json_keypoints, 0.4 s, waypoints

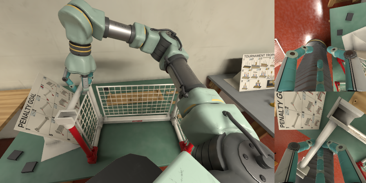R 493 -92 342, 12 23 -96, -53 -81 -26, 17, tips 0 -24 147, 9 7 145, -12 7 145. L 404 327 297, 0 0 -100, 99 -16 0, 44, tips 0 30 147, 26 -15 147, -26 -15 147. Base. Head -38 40. Camera 93 -51 621, 60 -47 -65, -62 -79 0
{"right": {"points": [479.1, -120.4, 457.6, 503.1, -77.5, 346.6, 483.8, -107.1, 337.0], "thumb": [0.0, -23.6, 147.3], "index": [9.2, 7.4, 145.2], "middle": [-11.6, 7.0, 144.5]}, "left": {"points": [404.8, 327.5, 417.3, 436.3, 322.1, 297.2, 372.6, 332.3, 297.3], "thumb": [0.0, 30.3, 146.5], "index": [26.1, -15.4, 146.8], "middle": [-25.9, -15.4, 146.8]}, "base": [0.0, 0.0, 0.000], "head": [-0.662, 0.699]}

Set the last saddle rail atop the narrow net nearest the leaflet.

{"right": {"points": [478.2, -120.2, 452.6, 498.1, -83.3, 339.7, 486.8, -100.7, 334.0], "thumb": [0.0, -5.1, 138.8], "index": [6.5, -5.7, 140.8], "middle": [-11.2, -2.7, 142.0]}, "left": {"points": [404.7, 327.7, 417.2, 436.1, 322.4, 297.1, 372.6, 332.5, 297.3], "thumb": [0.0, 30.6, 146.7], "index": [25.7, -15.5, 146.2], "middle": [-25.8, -15.4, 146.8]}, "base": [-0.1, -0.1, 0.000]}
